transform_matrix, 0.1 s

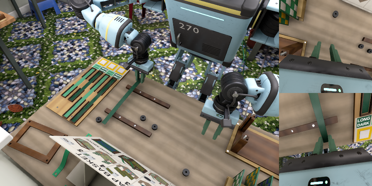R 318 -177 45, 5 0 -100, -1 -100 0, 18. L 459 213 111, 27 2 -96, 7 -100 0, 30. Base. Camera 881 183 758, -53 -34 -78, -54 84 0
right matrix: 0.999 -0.010 0.047 0.318 -0.010 -1.000 0.002 -0.177 0.047 -0.002 -0.999 0.045; gripper: 0.018
left matrix: 0.960 0.074 0.269 0.459 0.071 -0.997 0.021 0.213 0.269 -0.001 -0.963 0.111; gripper: 0.030
base: 0.000 0.000 0.000

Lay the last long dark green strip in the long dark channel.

right matrix: 1.000 -0.002 0.015 0.320 -0.002 -1.000 0.003 -0.184 0.015 -0.003 -1.000 0.025; gripper: 0.014
left matrix: 0.961 0.072 0.266 0.460 0.069 -0.997 0.020 0.214 0.267 -0.001 -0.964 0.111
